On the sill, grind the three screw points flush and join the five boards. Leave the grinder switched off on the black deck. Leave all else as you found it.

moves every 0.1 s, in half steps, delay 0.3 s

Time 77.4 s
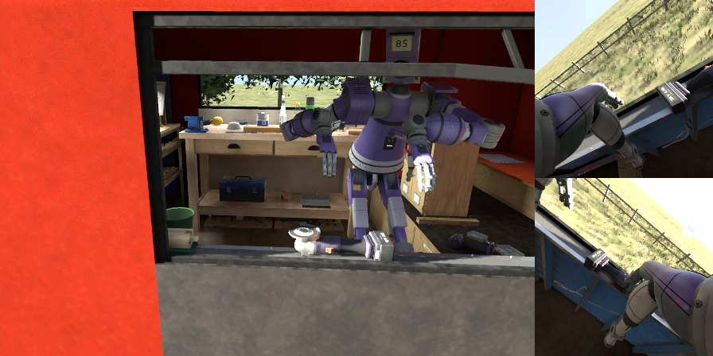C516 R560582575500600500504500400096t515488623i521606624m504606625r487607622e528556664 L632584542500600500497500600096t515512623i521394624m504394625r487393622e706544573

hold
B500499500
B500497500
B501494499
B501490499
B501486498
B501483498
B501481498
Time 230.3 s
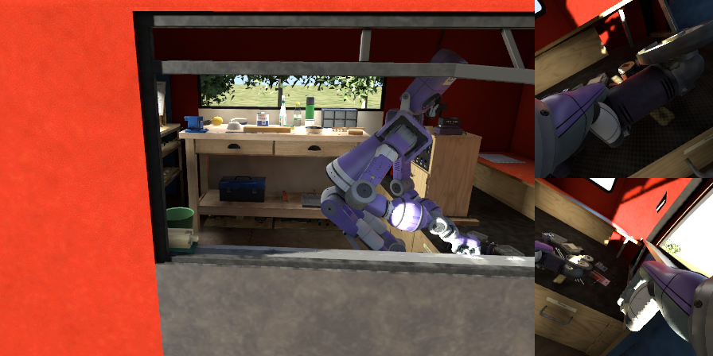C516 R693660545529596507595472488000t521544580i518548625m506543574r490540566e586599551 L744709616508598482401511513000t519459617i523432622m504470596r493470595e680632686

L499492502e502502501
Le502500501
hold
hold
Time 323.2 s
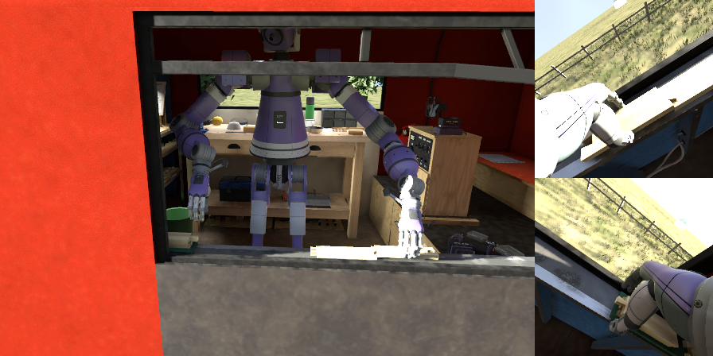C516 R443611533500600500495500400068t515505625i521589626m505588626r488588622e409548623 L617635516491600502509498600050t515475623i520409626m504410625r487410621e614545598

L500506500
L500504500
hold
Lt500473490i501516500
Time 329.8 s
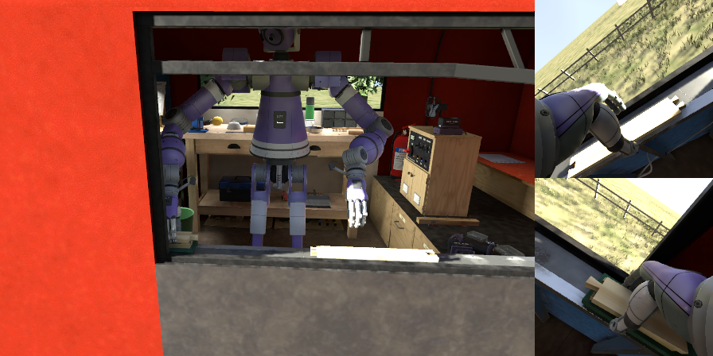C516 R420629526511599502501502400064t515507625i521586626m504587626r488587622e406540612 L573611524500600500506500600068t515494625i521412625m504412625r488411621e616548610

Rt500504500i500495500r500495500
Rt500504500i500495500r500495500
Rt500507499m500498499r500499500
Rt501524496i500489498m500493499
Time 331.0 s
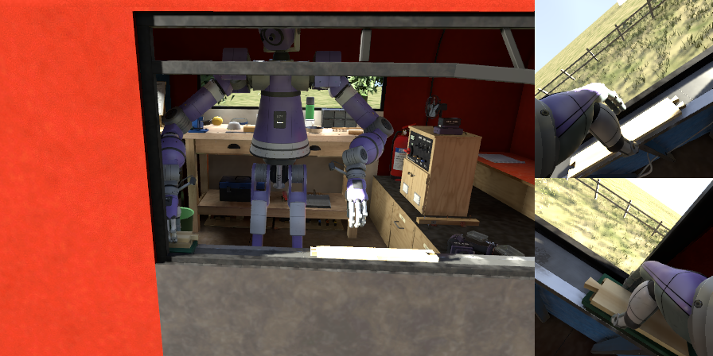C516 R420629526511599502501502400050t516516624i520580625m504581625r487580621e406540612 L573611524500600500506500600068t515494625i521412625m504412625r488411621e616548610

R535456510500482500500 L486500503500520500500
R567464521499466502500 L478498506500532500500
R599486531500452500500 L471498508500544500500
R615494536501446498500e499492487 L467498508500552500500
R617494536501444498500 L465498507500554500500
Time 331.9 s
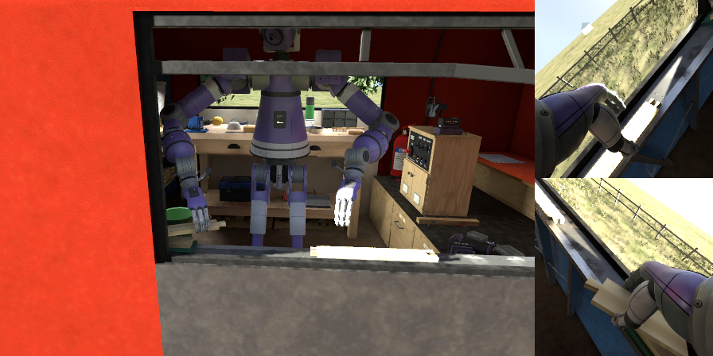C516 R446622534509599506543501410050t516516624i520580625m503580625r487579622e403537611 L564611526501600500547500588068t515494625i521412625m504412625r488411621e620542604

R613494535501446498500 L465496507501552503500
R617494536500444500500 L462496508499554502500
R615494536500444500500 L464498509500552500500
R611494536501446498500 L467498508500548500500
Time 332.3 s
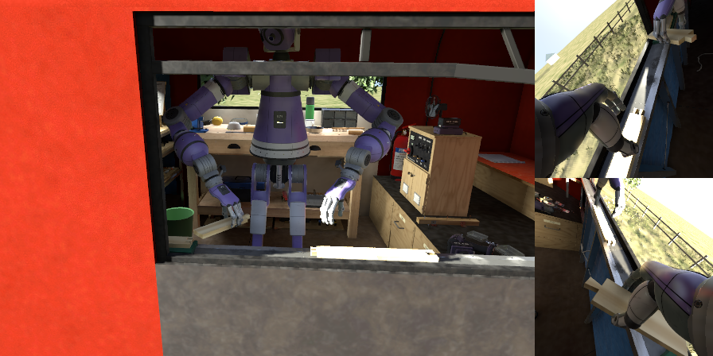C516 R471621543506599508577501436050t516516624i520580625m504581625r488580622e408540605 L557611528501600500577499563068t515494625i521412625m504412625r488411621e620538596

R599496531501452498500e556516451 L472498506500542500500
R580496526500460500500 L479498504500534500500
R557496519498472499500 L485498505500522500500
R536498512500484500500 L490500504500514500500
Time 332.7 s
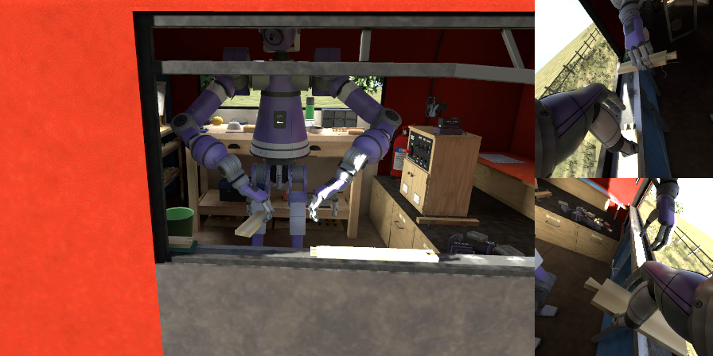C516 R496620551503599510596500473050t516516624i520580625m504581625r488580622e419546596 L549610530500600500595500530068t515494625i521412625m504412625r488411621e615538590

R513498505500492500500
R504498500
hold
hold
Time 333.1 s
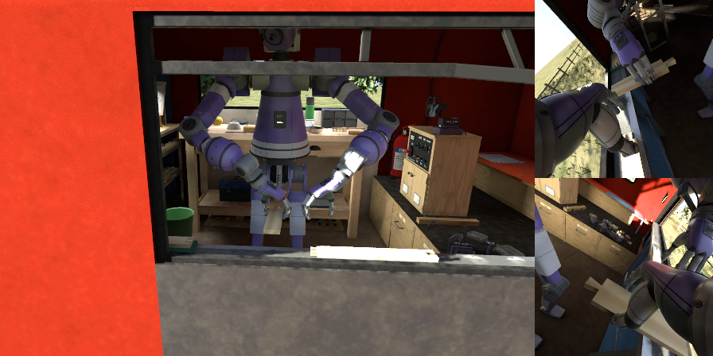C516 R508619555500599510600500494050t516516624i520580625m504581625r488580622e427547589 L545610531500600499599500512068t515494625i521412625m504412625r488411621e612539586

L478500502503504499500
Rt500540487i501472493 L449502503506508500500
L421504503508512501500
L399502505509516499500
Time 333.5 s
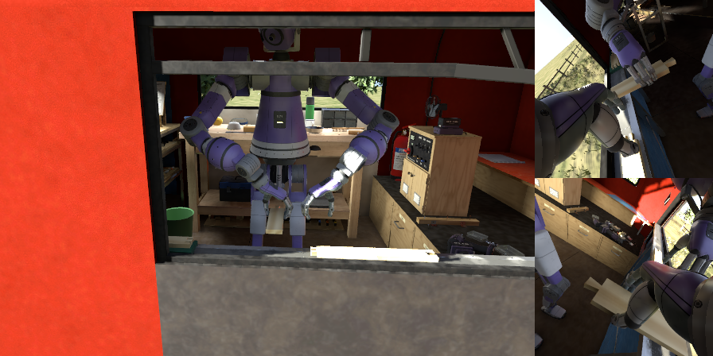C516 R509619555500599510600500496050t516516624i520580625m504581625r488580622e428548589 L545610531500600499599500511068t515494625i521412625m504412625r488411621e612539586

L391502508509516499500
L391504508509516499500
L408512508509514499500
Rt504541487i498473494m499491498 L430518508506510500500
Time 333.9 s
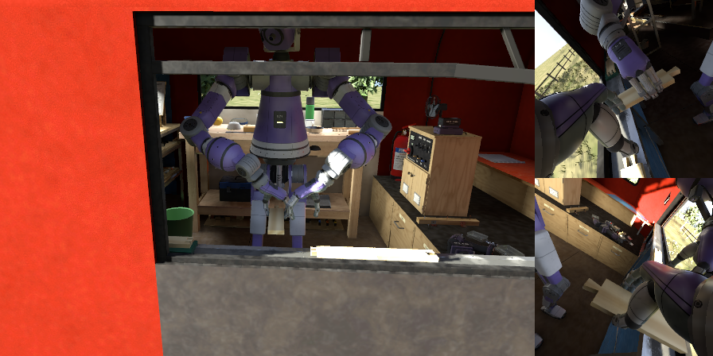C516 R509619555500599510600500496050t514515624i522579625m505581625r488580622e428548589 L530610532500600505600499502068t515494625i521412625m504412625r488411621e601543579

L462530513
L485536516500502500500
L497530512500502500500
L500520506
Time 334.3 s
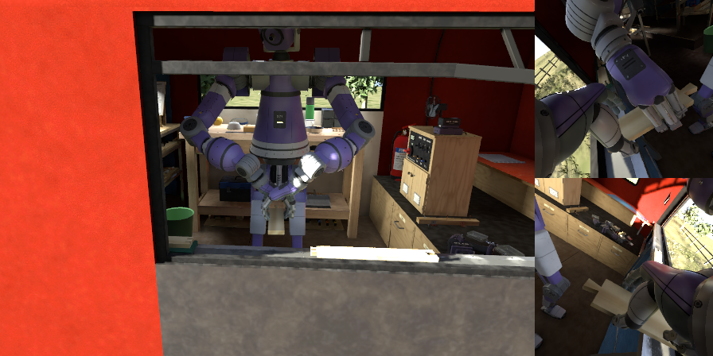C516 R509619555500599510600500496050t514515624i522579625m504581625r488580622e428548589 L510613534502599511600499492068t515494625i521412625m504412625r488411621e584547572

L500510504
hold
hold
Lt500498500i500504500m500503500r500503500
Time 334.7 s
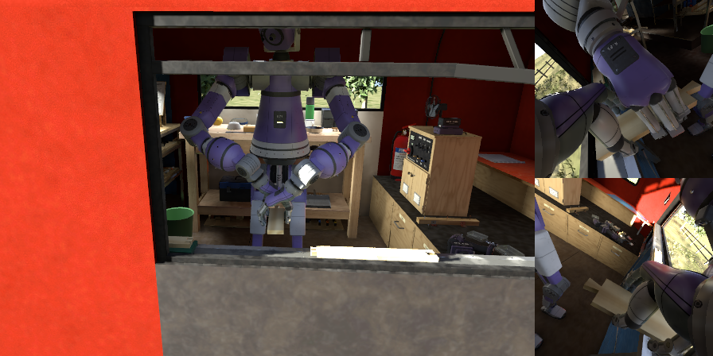C516 R509619555500599510600500496050t514515624i521580625m504581625r488580622e428548589 L508619536502599512600499491068t515494625i521412625m504412625r488411621e581549574

Lt500496500i500506500m500505500r500505500
Li500506500m500505500r500505500
Lt500496500i500506500m500505500r500505500
Lt500496500i500505500m500505500r500505500
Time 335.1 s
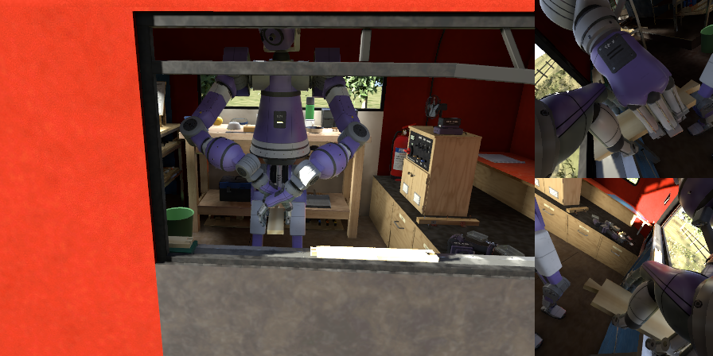C516 R509619555500599510600500496050t514515624i521580625m504581625r488580622e428548589 L508619536502599512600499491065t515493625i521414625m504413625r488413621e581549574

Rt505541487 Lt500496500i500505500m500505500r500505500
Lt500496500i500499500m500505500r500505500
Lt500499500i500501500m499500500r500505500
Lt500488499i500507500m500503500r500502500
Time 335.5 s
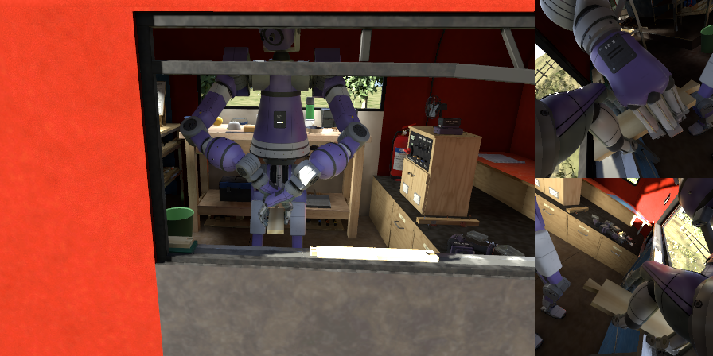C516 R509619555500599510600500496050t514515624i521580625m504581625r488580622e428548589 L508619536502599512600499491054t515489625i521420625m504420625r488419621e581549574

Lt501475496i500514498m500506498r500503500
Lt502467493i500518497m501509498r500504499
R500500500500502500500 Lt502469493r500505499
Lt502467492i499519496m500511497
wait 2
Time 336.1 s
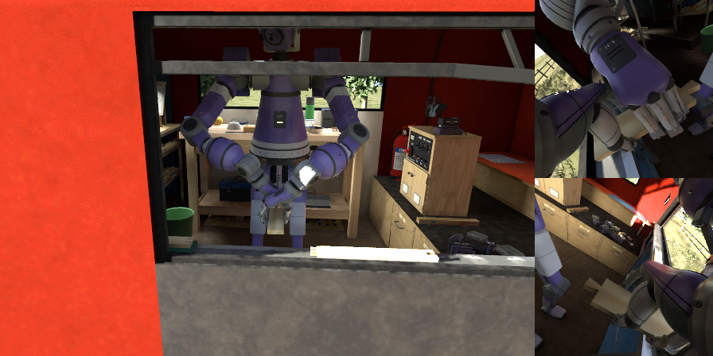C516 R509619555500599510600500496050t515515624i521580625m504581625r488580622e428548589 L508619536502599512600499491050t516487624i521421625m504421625r487422621e581549574

Rt504532492i499479496m500494499r500494499 Lm500511498
Rt501511499i500493500m500498500r500498500
Rt500499500i500501500m500501500r500501500
Rt500499500i500501500m500501500r500501500
Rt500499500i500502500m500502500r500502500
Rt501499500i500502500m500502500r500503500
Rt501495500i500505500m500505500r500505500 L500500500
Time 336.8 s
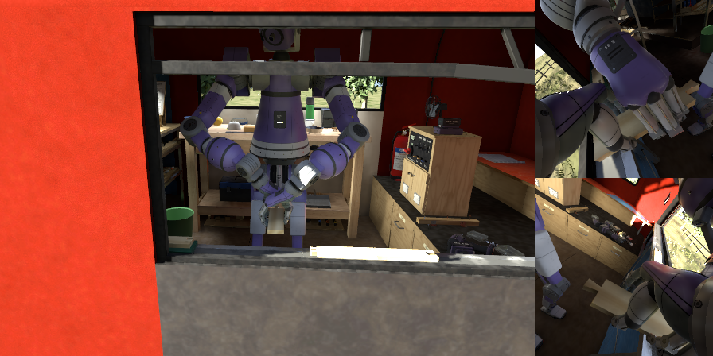C516 R509619555500599510600500496053t514513625i521581626m504582625r488581622e428548589 L508619536502599512600499491050t516486625i521421625m504422625r487422621e581549574

Rt501489499i500509500m500509500r500509500
Rt500493500i500506500m500507500r500506500
Rt500497500i500501500m500502500r500502500 L500500500
R499500502t500501500m500498500
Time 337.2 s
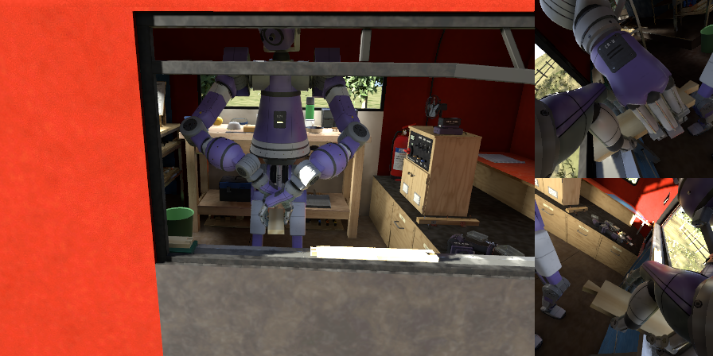C516 R509619555501599510600500495061t515509625i521585626m504586625r488586622e428548589 L508619536502599512600499491050t516487625i521421625m504422625r487422621e581549574

R500492504
R499484508
R495472513 Lt500467492
R485466516
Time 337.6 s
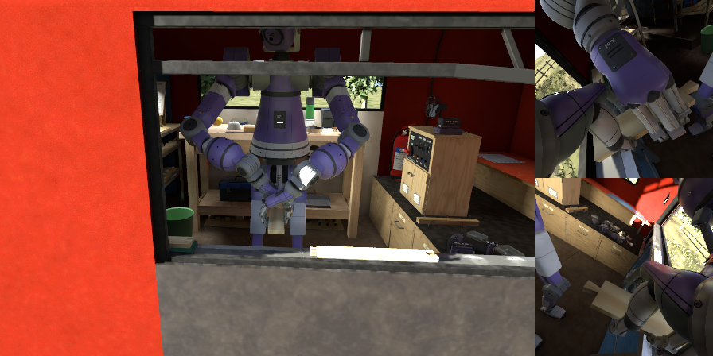C516 R509619555501599510600500495069t515504624i521588626m504589625r488590622e428548589 L508619536502599512600499491050t516487625i521421625m503422625r487422621e581549574

R460468514
R433474512
R407482510
R397488508
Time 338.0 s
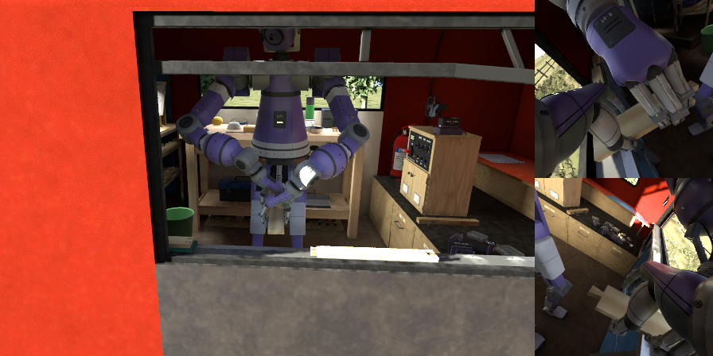C516 R507613558501600510600500495068t515505624i521588626m504589625r488590622e424546590 L508619536502599512600500491050t516487625i521421625m503422625r487422621e581549574

R406490508
R422492505
R447494502
R468498500
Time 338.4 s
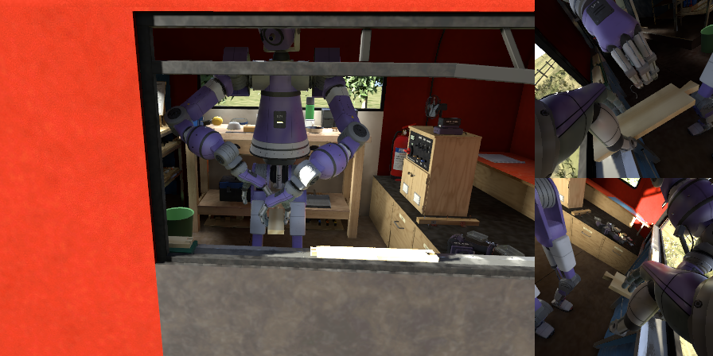C516 R487609560501600510600500495068t515505624i521588626m504588625r488590622e411539597 L508619536502599512600499491050t516487625i521421625m503422625r487422621e581549574

R485498500
hold
hold
hold
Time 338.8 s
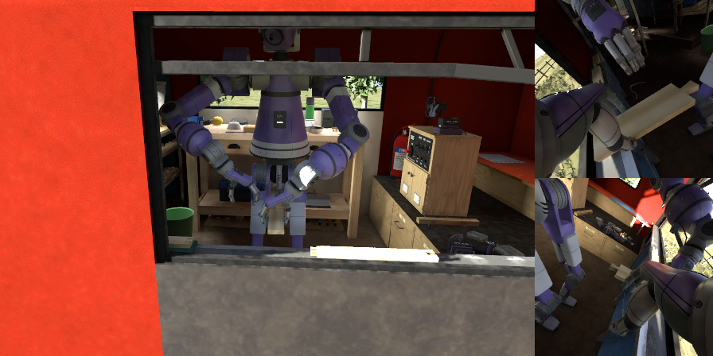C516 R477608561501599510600500495068t515505624i521588626m504588625r488590622e405534602 L508619536502599512600499491050t516487625i521421625m503422625r487422621e581549574

R484504491500510500500t500495500i500506500m500506500r500505499 L519496497500486500500
R464508483500522500500t500491500i500509500m500509500r500508499e484486513 L540494492500472500500
R437514475500538500500t500492500 L568492486500454500500
R421518466500552500500r500504500 L584490484500442500500
R410520462500558500500 L593486484500436500500e590480549
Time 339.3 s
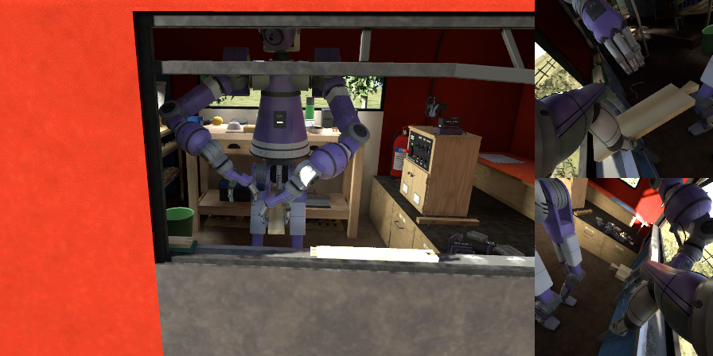C516 R476608560501599510600500493070t515504624i521589626m504590625r488590622e404533603 L509619536501599512600499494050t516487625i521421625m503422625r487422621e583549575

R406520460500560500500 L595488484500432500500
R406520460499560502500 L594488482499434502500t499467492m501510498
R408520461499558502500 L593488484500434500500
R406520460500558500500 L595488482500434500500
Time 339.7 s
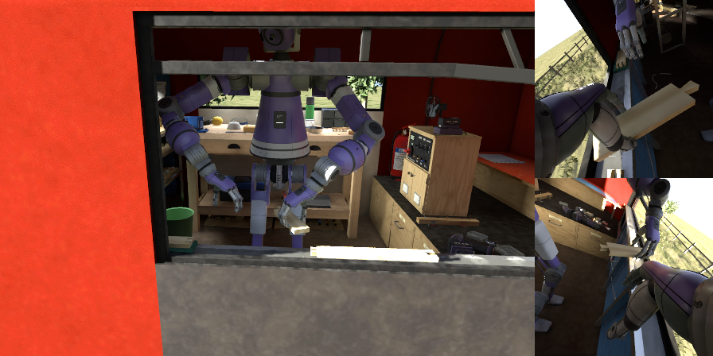C516 R460612553505599510591500459086t515496624i521597626m504597625r488598621e399529610 L526617533497599511594499534050t516487625i520421625m503422625r487422621e600548584

R410520462498558499500 L591488483500436500500
R408522461499560502500 L595488484500434500500
R411520460499558502500e500496494 L590488485500436500500
R409520459499560502500 L581490485500440500500
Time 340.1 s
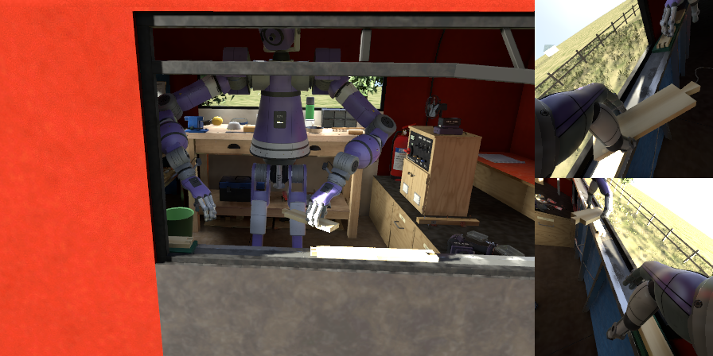C516 R440616544508599507565500424086t515496624i521597626m504597625r488598621e396527614 L546614529492599508567500575050t514486624i521421625m504422625r487422621e614544596

R411520460499558502500 L568492486500450500500
R423530467500550500500 L547496491500466500500
R438534473499538502500 L527498496501480498500
R466524484499522502500 L512500498501490498500
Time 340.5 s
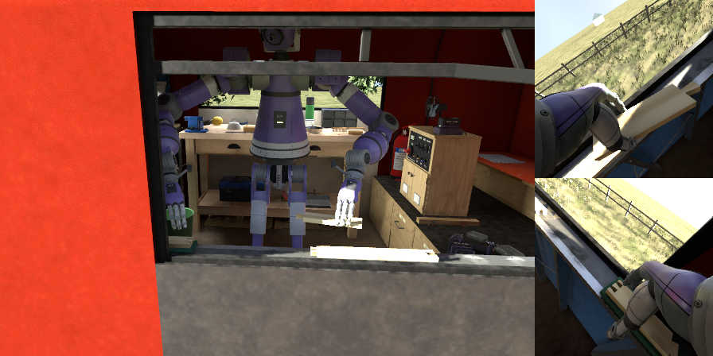C516 R421620535510599503526500403086t515496624i521597626m504597625r488598621e396527614 L565611526489599503526500597050t514486624i521421625m504422625r487422621e619543606

R489508496 Lt502467492
R498502499 L500500500
hold
hold
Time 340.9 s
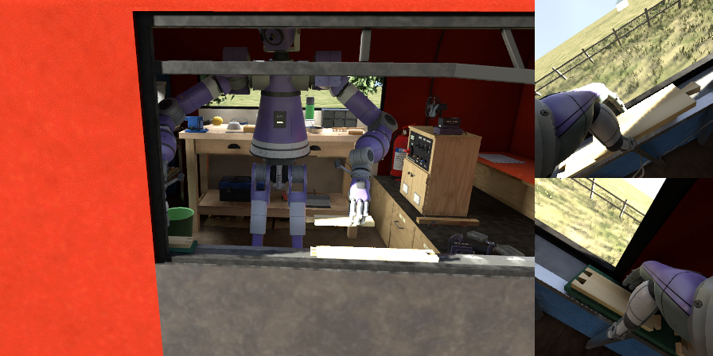C516 R408626530511599500497500400086t515496624i521597626m504597625r488598621e400531612 L573611524489599501508500600050t514486624i521421625m504422625r487422621e620544609

hold
hold
R500504496494500500500
R500508494487502501500
R501516492480502503500
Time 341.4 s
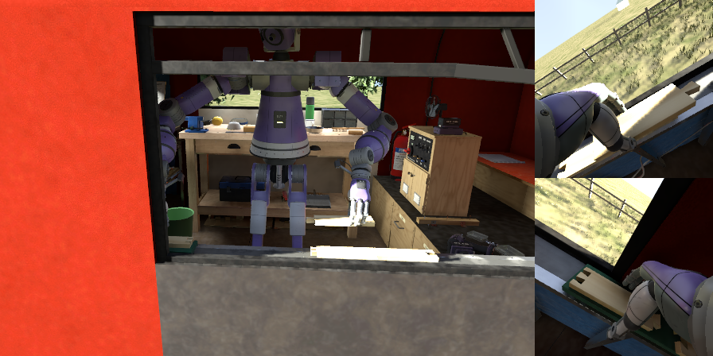C516 R407626530510599500497500400086t515496624i521597626m504597625r488598621e400532612 L573611524489599501508500600050t515486625i521421625m504422625r487422621e619544609

R502522490475500503500
R499530491478500502500
R500532496487500501500
R499528497
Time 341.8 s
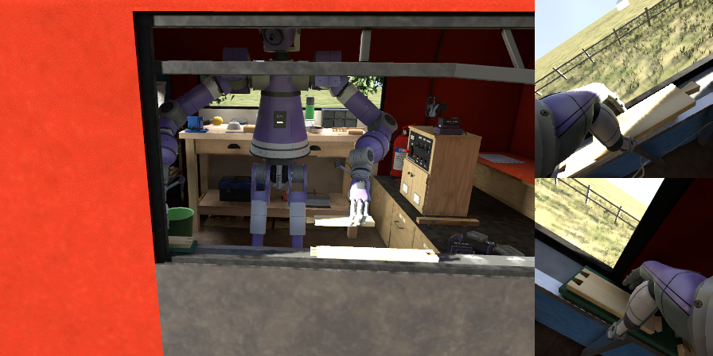C516 R408628528510599491496491400086t515496624i521597626m504597625r488598621e401535613 L573611524489599501508500600050t515486625i521421625m504422625r487422621e619544609

R499520497
R500510500
R499504502500500500500
hold
